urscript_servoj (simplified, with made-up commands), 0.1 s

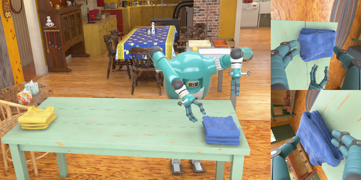R joints 157 50 -147 86 -3 9 -41, 726 -98 897, 59 44 -68, -53 -42 -74, 76, tips 0 -47 146, 12 46 147, -12 46 147. L joints 143 50 -90 58 -76 87 27, 691 131 1019, 30 -5 -95, 93 -20 30, 84, tips 0 51 146, 12 -50 147, -12 -50 147. Torso joints 324. Base. Camera 2243 -514 1661, -94 3 -35, 5 100 -4
right: servoj([2.7332, 0.8720, -2.5584, 1.4992, -0.0458, 0.1588, -0.7223])
right: rq_move(102)
right: set_thumb([0.000, -0.047, 0.146])
right: set_index([0.012, 0.046, 0.147])
right: set_middle([-0.012, 0.046, 0.147])
left: servoj([2.5045, 0.8702, -1.5696, 1.0110, -1.3240, 1.5109, 0.4708])
left: rq_move(85)
left: set_thumb([0.000, 0.051, 0.146])
left: set_index([0.012, -0.050, 0.147])
left: set_middle([-0.012, -0.050, 0.147])
set_torso([0.324])
set_base([0.000, 0.000, 0.0000])

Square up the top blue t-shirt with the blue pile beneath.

right: servoj([2.7856, 0.8588, -2.5634, 1.5213, -0.4482, 0.1840, -0.2385])
right: rq_move(99)
right: set_thumb([0.000, -0.048, 0.146])
right: set_middle([-0.012, 0.047, 0.147])
left: servoj([2.5038, 0.8710, -1.5699, 1.0131, -1.3244, 1.5099, 0.4716])
left: rq_move(84)
set_base([0.000, 0.000, -0.0001])
